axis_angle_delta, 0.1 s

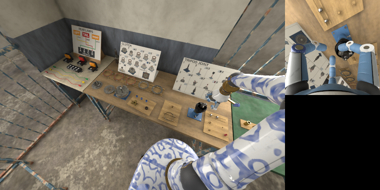R 548 -99 970, 9 -4 -99, -53 85 -8, 33, tips 0 -25 133, 21 12 133, -21 13 133. Base. Camera 7 182 1583, 54 25 -81, 42 -91 0

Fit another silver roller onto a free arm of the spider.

position: 0.5 -4.4 -1.6; rotation: -0.10 -0.83 -0.55 12.0; thumb: 0.0 0.0 0.0; index: 0.0 0.0 0.0; middle: 0.0 0.0 0.0
base: 0.0 0.0 0.0
